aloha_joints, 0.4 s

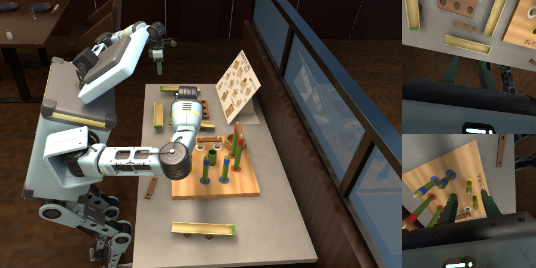R joints 122 26 -83 102 -80 100 2, 455 -88 277, 1 -1 -100, -97 25 -1, 50. L joints 121 77 -73 111 102 -108 30, 408 414 319, 6 -5 -100, -13 -99 4, 42. Torso joints 441. Base. Camera 227 -1135 1193, 20 74 -64, 97 -22 5
[2.113, 1.339, -1.271, 1.931, 1.779, -1.891, 0.515, 0.38, 2.125, 0.461, -1.444, 1.783, -1.396, 1.738, 0.029, 0.45, 0.441, 0.000, 0.000, 0.000]

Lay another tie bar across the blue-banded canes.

[2.112, 1.338, -1.271, 1.929, 1.778, -1.891, 0.515, 0.38, 2.125, 0.460, -1.444, 1.781, -1.396, 1.738, 0.027, 0.45, 0.441, -0.021, -0.011, 0.002]
